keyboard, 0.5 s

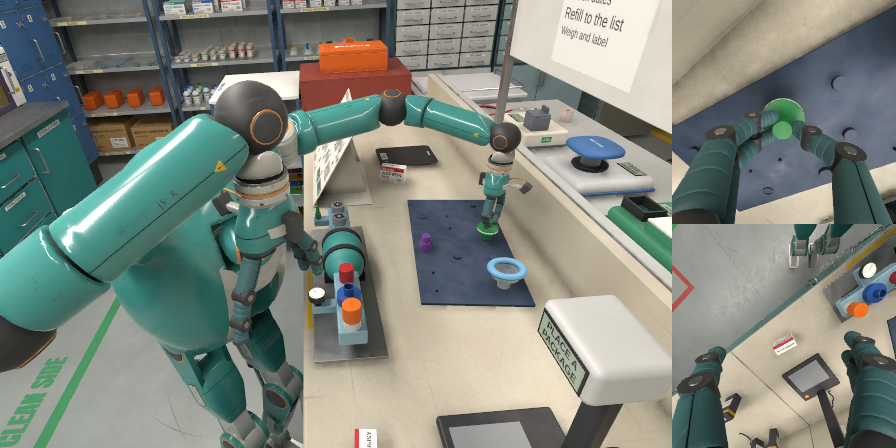R -91 369 408, 0 100 0, 51 0 86, 126, tips 0 -75 146, 12 74 147, -12 74 147. L 383 622 951, -1 100 1, -56 0 -83, 12, tips 0 15 145, 12 -13 146, -12 -13 146. Base. Camera 694, -2 54 84, 100 5 0

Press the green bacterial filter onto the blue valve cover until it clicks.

L> a70 r43 s55 x12
